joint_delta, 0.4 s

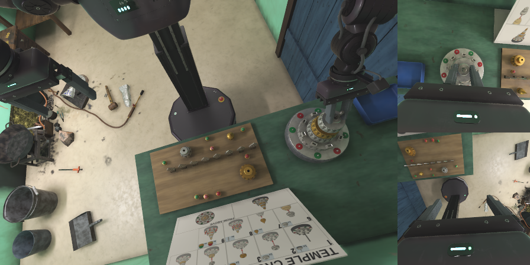R joints 158 45 -125 125 -81 46 159, 363 -198 456, 0 0 -100, 0 -100 0, 110. L joints 82 89 -100 108 -43 -14 -77, 494 435 189, 49 0 -87, 0 -100 0, 28. Torso joints 871. Base. Camera 640 101 778, -35 -10 -93, 23 95 -19

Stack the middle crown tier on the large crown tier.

R500500500499500500500500 L478490487490537491491517 B500500500
